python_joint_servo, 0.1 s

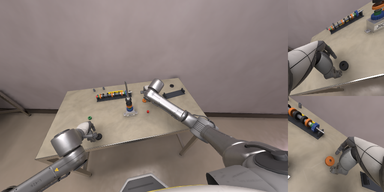R joints 33 25 -37 97 18 -76 46, 690 -136 799, -1 9 -100, 100 5 -1, 32, tips 13 18 134, 16 84 136, 7 47 80, -11 43 71. L joints 9 50 -48 141 3 -89 78, 443 228 810, 2 -9 -100, -98 -19 0, 31, tips 13 -18 134, 16 -84 135, 7 -47 80, -11 -44 71. Torso joints 703. Base. Camera 134 -14 1403, 68 -13 -72, -19 -98 0
right.servo_j([0.574, 0.430, -0.638, 1.699, 0.319, -1.332, 0.807])
right.gripper.move(0.032)
right.move_thumb(0.013, 0.018, 0.134)
right.move_index(0.016, 0.084, 0.136)
right.move_middle(0.007, 0.047, 0.080)
right.move_ring(-0.011, 0.043, 0.071)
left.servo_j([0.149, 0.870, -0.846, 2.465, 0.045, -1.555, 1.365])
left.gripper.move(0.031)
left.move_thumb(0.013, -0.018, 0.134)
left.move_index(0.016, -0.084, 0.135)
left.move_middle(0.007, -0.047, 0.080)
left.move_ring(-0.011, -0.044, 0.071)
torso.move(0.703)
base.move(0.000, 0.000, 0.000)

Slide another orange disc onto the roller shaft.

right.servo_j([0.562, 0.409, -0.655, 1.664, 0.290, -1.295, 0.813])
right.gripper.move(0.030)
right.move_thumb(0.013, 0.020, 0.134)
right.move_index(0.016, 0.082, 0.136)
right.move_middle(0.007, 0.047, 0.079)
left.gripper.move(0.032)
left.move_thumb(0.013, -0.017, 0.134)
left.move_index(0.016, -0.083, 0.135)
